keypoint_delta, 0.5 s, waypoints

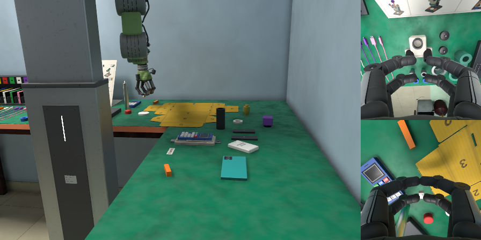R -208 328 1719, 6 100 7, 75 0 -66, 0, tips 18 -8 130, 18 6 130, -18 11 130, -18 -10 130. L -740 198 1704, 0 100 0, 96 0 -27, 15, tips 18 16 131, 18 -15 131, -18 -14 130, -18 15 130. Base. Camera 398, -1 27 96, 100 3 0

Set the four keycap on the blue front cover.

R518492490479500492489500520t500501500i500498499m500497499r500503499 L500500500504500499496500502t500500500i500500500m500500500r500500500
